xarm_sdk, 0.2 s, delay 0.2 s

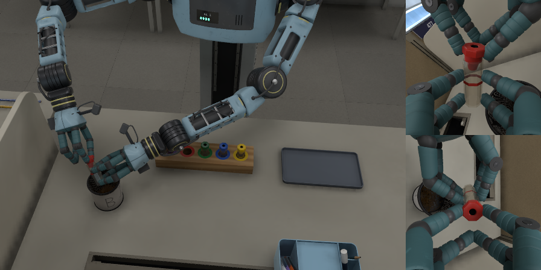R 608 -282 190, 57 39 -72, 76 8 65, 18, tips 19 -18 130, 19 16 130, -19 5 125, -19 -4 125. L 623 -234 155, 58 -78 -23, -70 -34 -63, 17, tips 18 16 129, 19 -17 131, -19 -17 131, -19 16 130. Base. Camera 1200 158 1052, -64 -13 -75, -20 98 0
right.set_servo_cartesian([607.9, -282.1, 190.5, 138.0, -14.8, 108.6])
right.set_gripper_position(136)
right.move_thumb(18.8, -17.7, 130.1)
right.move_index(18.6, 16.4, 130.0)
right.move_middle(-18.6, 4.9, 125.2)
right.move_ring(-18.6, -4.3, 125.3)
left.set_servo_cartesian([622.8, -233.6, 155.5, -109.8, -48.2, -128.7])
left.set_gripper_position(128)
left.move_thumb(18.3, 16.0, 129.3)
left.move_index(18.6, -17.0, 130.7)
left.move_middle(-18.6, -17.0, 130.5)
left.move_ring(-18.6, 16.2, 130.4)
base.move(0.0, 0.0, 0.0)

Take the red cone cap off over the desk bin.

right.set_servo_cartesian([616.4, -279.4, 187.7, 139.0, -11.3, 123.9])
right.set_gripper_position(22)
right.move_thumb(18.7, 16.0, 111.5)
right.move_index(18.6, -31.0, 89.3)
right.move_middle(-18.6, -26.6, 98.6)
right.move_ring(-18.6, 28.0, 97.8)
left.set_servo_cartesian([622.9, -233.6, 155.8, -109.7, -48.3, -128.7])
left.set_gripper_position(18)
left.move_thumb(18.4, -16.9, 109.3)
left.move_index(18.6, 30.1, 91.6)
left.move_middle(-18.6, 29.1, 92.5)
left.move_ring(-18.6, -30.8, 91.4)
base.move(-0.2, 0.1, 0.0)
